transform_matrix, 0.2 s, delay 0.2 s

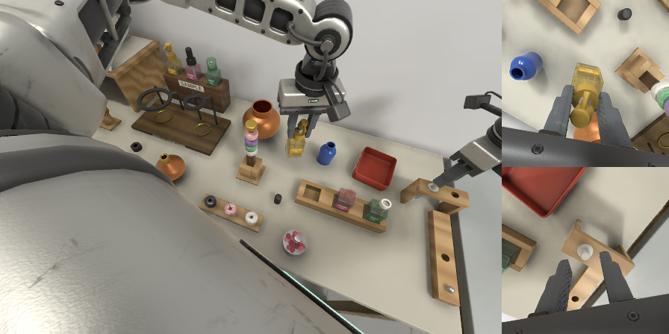R 525 -163 121, 0 0 -100, 86 -51 0, 34. L 418 148 153, 0 1 -100, -64 77 0, 28. Base. Head 37 57. Camera 96 42 501, 43 33 -84, 60 -80 0
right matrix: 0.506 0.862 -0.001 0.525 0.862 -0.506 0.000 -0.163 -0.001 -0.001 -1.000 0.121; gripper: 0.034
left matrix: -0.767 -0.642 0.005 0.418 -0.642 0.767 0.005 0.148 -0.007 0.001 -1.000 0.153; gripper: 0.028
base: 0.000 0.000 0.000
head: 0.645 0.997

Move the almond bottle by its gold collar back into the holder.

right matrix: 0.506 0.862 -0.001 0.524 0.862 -0.506 0.000 -0.163 0.000 -0.001 -1.000 0.121
left matrix: -0.944 -0.331 0.005 0.381 -0.331 0.944 0.003 0.070 -0.006 0.001 -1.000 0.127; gripper: 0.022
